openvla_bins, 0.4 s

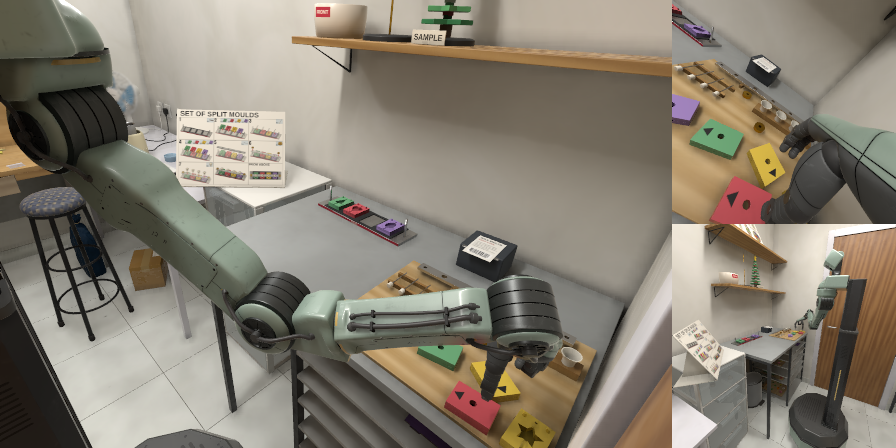R 283 253 618, -3 86 50, 73 -32 60, 79, tips 19 7 149, 31 105 150, 8 106 150, -14 48 79. Base. Camera 594, 3 -88 -48

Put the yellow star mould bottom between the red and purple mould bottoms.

140 155 92 128 128 128 176 128 128 128 128 128 128 128 128 128 128 128 128 128 128 128
